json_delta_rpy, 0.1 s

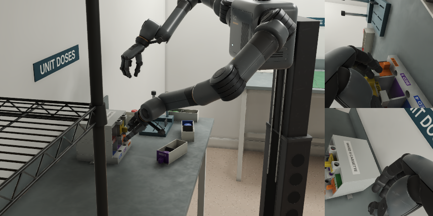R 522 -272 311, 0 -1 -100, 94 34 0, 16, tips 17 30 123, 25 63 124, 6 63 124, -13 41 66. L 567 -48 111, 63 -28 -73, 40 92 -1, 72, tips 17 -2 124, 28 -91 125, 6 -91 125, -13 -40 66. Base. Camera 764 1594 771, -19 -93 -31, -98 20 0

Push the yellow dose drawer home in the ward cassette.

{"left": {"position": {"x": 1.0, "y": -0.8, "z": -0.1}, "grip": 0.76}}
